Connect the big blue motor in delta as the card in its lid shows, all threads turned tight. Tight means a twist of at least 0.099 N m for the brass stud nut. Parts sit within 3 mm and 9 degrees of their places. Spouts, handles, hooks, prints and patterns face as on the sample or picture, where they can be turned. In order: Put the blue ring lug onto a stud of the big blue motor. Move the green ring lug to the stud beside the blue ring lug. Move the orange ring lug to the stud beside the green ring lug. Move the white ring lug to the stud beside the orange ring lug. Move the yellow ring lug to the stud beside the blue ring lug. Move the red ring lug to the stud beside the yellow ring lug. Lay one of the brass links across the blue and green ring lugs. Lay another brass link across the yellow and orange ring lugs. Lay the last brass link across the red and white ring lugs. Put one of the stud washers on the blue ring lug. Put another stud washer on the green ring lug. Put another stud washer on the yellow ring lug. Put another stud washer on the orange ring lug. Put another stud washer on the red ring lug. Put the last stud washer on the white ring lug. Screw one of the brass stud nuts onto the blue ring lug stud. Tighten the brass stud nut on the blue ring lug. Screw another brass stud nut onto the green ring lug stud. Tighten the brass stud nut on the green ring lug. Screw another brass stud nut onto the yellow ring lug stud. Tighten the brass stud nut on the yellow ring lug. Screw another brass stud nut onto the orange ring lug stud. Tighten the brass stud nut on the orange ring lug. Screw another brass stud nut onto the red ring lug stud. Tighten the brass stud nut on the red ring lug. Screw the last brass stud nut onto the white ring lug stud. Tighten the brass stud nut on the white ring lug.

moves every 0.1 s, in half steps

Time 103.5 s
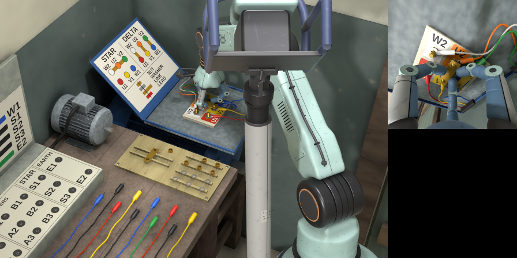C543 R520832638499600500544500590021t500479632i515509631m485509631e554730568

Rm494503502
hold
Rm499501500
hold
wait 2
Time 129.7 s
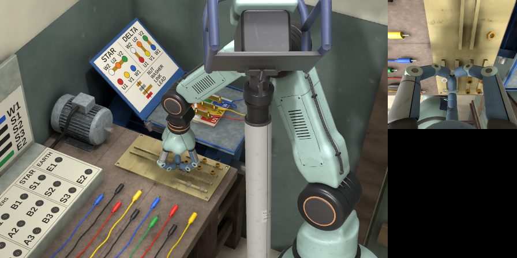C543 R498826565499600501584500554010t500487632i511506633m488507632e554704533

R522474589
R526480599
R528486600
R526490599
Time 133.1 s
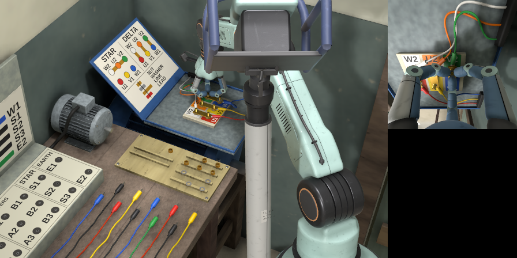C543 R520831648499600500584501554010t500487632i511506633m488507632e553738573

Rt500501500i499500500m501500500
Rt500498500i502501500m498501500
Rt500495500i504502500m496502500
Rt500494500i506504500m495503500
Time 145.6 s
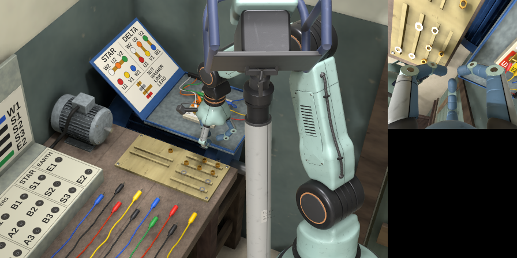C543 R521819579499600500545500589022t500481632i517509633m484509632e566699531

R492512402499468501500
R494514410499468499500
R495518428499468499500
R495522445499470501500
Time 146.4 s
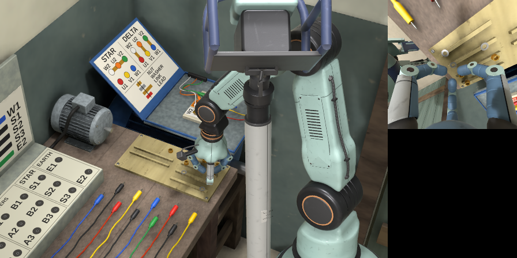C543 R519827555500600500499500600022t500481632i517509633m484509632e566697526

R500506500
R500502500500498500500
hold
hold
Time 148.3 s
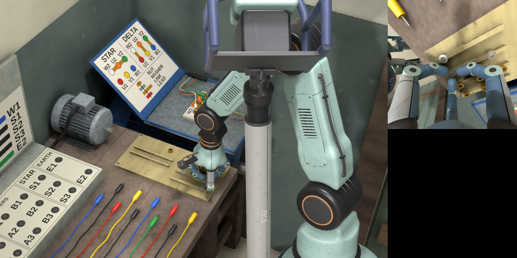C543 R519834556499600499493501600016t500485632i514508632m486508632e561700530

Rt500504500i496498500m504498500
Rt500499500i496498500m504498500
Ri496498501
Rt500501500i500499500m500500499
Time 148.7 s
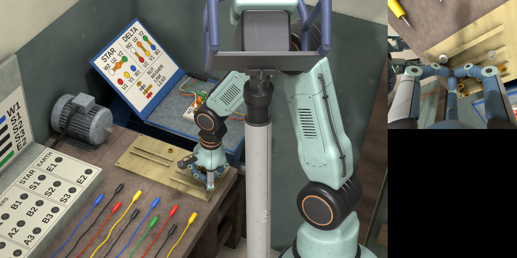C543 R518834556499600499493501600010t500485633i510506633m489506633e561700530

Rt500504498i498499498m502498498
Rt500505497i497498497m504498497
R500500500m504497497
R500498500t500504498
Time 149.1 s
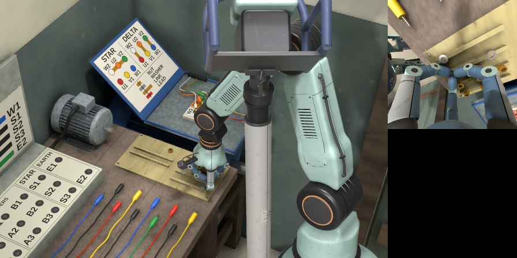C543 R519834556499600499493501600010t500486633i510506632m489507632e561700530

R500492500
R501484501
R500476506
R499472513
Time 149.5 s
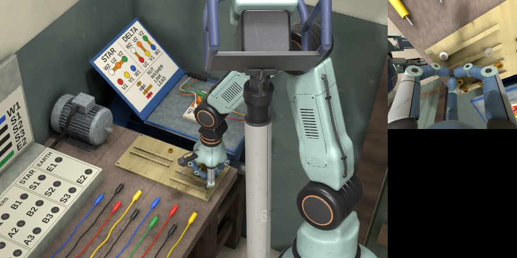C543 R519831556499600499493501600009t500486633i510506632m489507632e563699528

R499468533
R499466555
R496468578
R495474593m503497498
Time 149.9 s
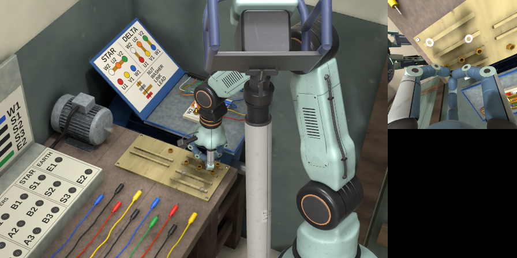C543 R518823568499600499493501600007t500487633i507504630m489507632e565698529

R495482602t500502499i501501501m502497499
R497488603m502497498
R497490603
R495494602
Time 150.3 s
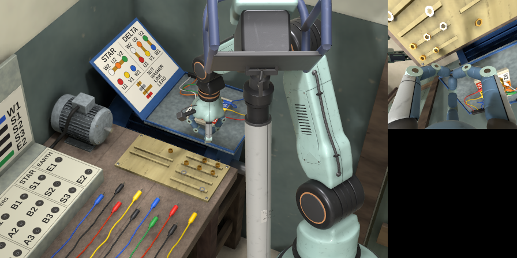C543 R517820591499600498493502600008t500487633i508505631m489507633e561703539

R495498605
R495500605
R495504605i500500499m503496497
R495506605t500503498i498499499m505496497
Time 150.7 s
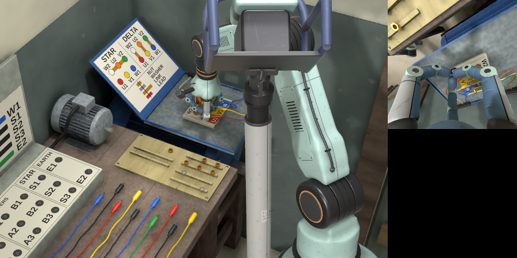C543 R516820614499600498493502600005t500488632i508505631m490505631e557713551

R495510599503500500500t500503499
R497516592i498499499
R498520576t500503501i498499502m502500502
R496524558t500503501
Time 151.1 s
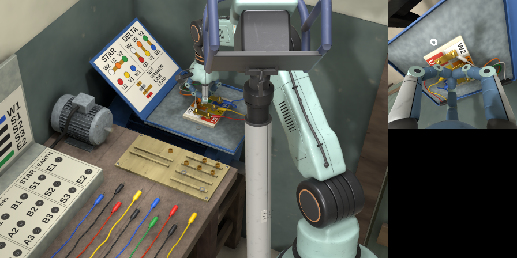C543 R516823634499600499493501600001t500491632i507504631m493504631e553726564

R497524534t500504501i497498502m503499502
R500522514t500501500i499499500m501500500
R500514503t500503498i496498497m504498497
Ri496497497
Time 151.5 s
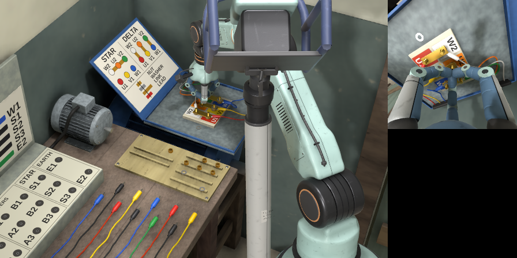C543 R516828639499600499493501600000t500492633i507504633m493504633e552731568

hold
Rm504498498
R501492496499500499500t500498502i501501502m499501502
R503480489499500496500t500482509i516509509m485509509
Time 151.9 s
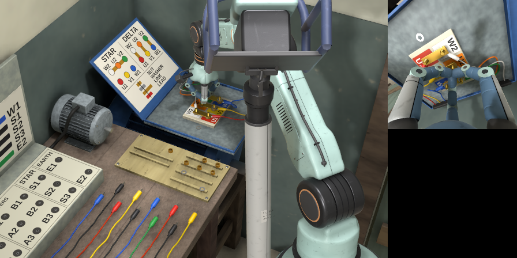C543 R516827638500600499493501600000t500492634i507504634m493504633e552730567

R507474467497500492500t500474511i528516511m473516511
R512474445496500490500t500470508i527515509m473516509
R516482426496500490500
R519492415496500490500
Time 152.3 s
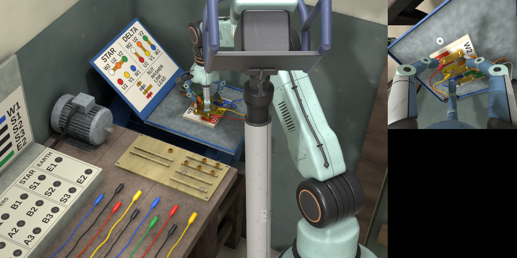C543 R518822627506600497493504600063t500460645i534520645m466520645e553722561

R516504421496500490500t500497500i503502500
R514512435494500489500
R508518460494500489500
R504522482494500492500
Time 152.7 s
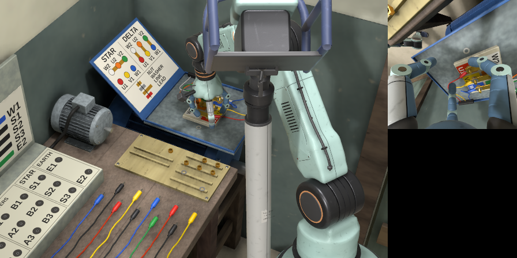C543 R521824613514599494493507600070t500457645i537521645m463521645e554717555

R501520493494500492500
R499514499496500493500
R499508501499500496500
hold
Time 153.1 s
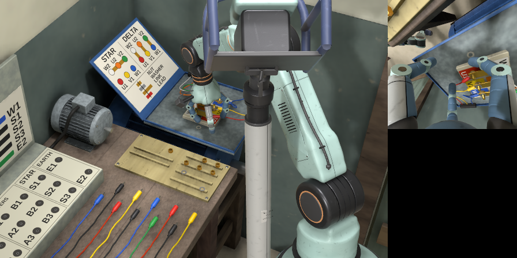C543 R522827612519598491494510599070t500457645i537522645m463521645e551719557

hold
hold
hold
R500510500
R500520500
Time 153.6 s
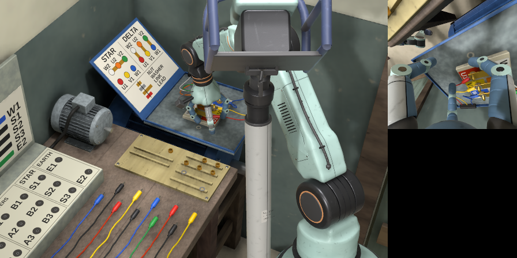C543 R522829612519598491494510599070t500457645i537522645m463521645e551720557

R500522500
R500520500
R500514500
R500508500
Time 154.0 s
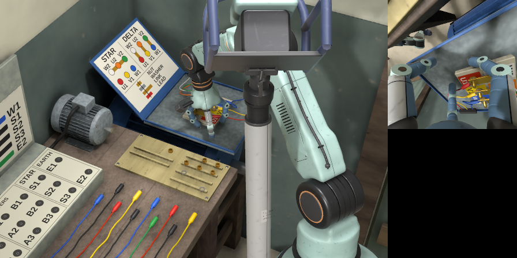C543 R522832612519598491494510599070t500457645i537521645m463521645e550722558

R500504500
hold
R503502497
R506502494
R507502493i501500501
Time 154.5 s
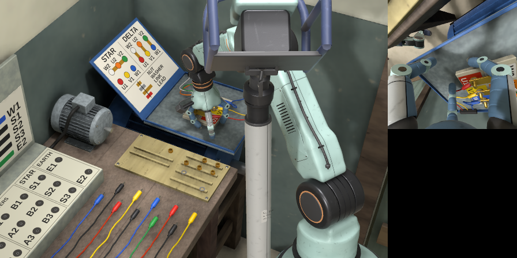C543 R522833611518598491494510599069t500457645i536521645m463521645e551721558

R510502490
R515502487i502500501
R518502484
R522502483
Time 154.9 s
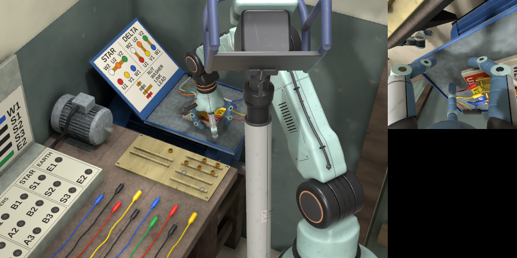C543 R525833609518598492494510599069t500457645i536521645m463521645e552719556

R524502484
R525504483
R527504481i502501501
R525504483
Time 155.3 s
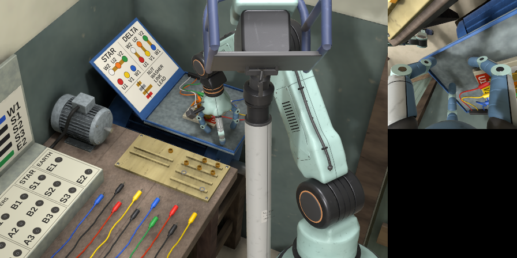C543 R530833605518598492494510599070t500457645i537521645m463521645e555716554

R524504484
R520504489
R514504491
R511504494
